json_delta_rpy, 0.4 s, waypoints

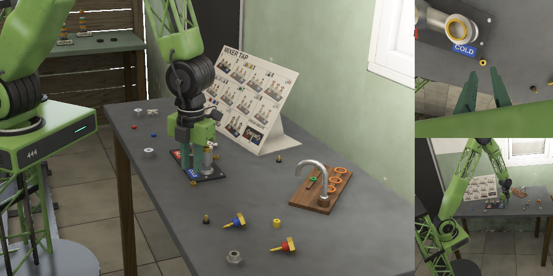R 670 -13 46, 0 0 -100, 99 -13 0, 26. Base. Camera 1212 -977 616, -42 81 -40, 89 46 0

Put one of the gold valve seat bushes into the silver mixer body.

{"arm": {"position": {"x": 0.1, "y": 0.0, "z": -11.4}}, "base": {"forward": 0.2, "left": -0.1, "turn_left": 0.0}}
